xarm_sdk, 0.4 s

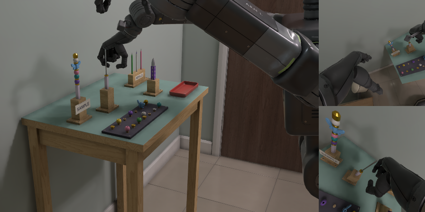R 653 -230 131, 0 0 -100, 99 -17 0, 14, tips 17 26 107, 17 67 108, 6 44 74, -10 41 65, -22 40 59. L 501 53 377, 0 0 -100, -100 0 0, 96, tips 15 12 123, 21 -106 124, 4 -106 125, -13 -107 122, -28 -104 102. Camera 155 1012 507, 24 -90 -36, -96 -26 1
right.set_servo_cartesian([653.2, -230.1, 130.7, -179.9, 0.0, 80.3])
right.set_gripper_position(125)
right.move_thumb(16.9, 26.4, 106.6)
right.move_index(17.2, 67.5, 107.9)
right.move_middle(6.4, 43.6, 73.9)
right.move_ring(-10.0, 41.0, 65.3)
right.move_little(-21.6, 39.6, 59.1)
left.set_servo_cartesian([501.4, 53.4, 376.8, 179.8, 0.0, -89.9])
left.set_gripper_position(850)
left.move_thumb(15.0, 12.0, 123.1)
left.move_index(21.1, -105.6, 124.2)
left.move_middle(4.0, -106.2, 125.3)
left.move_ring(-12.5, -106.9, 121.5)
left.move_little(-28.1, -104.4, 102.2)

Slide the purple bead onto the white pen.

right.set_servo_cartesian([596.7, -218.6, 126.4, -180.0, -0.1, 78.6])
right.set_gripper_position(129)
right.move_thumb(16.8, 26.5, 106.6)
right.move_index(17.8, 67.2, 107.9)
right.move_middle(6.4, 43.6, 73.6)
right.move_ring(-10.1, 40.4, 65.7)
right.move_little(-21.0, 39.1, 59.5)
left.set_servo_cartesian([501.5, 53.5, 376.8, 179.9, 0.0, -89.9])
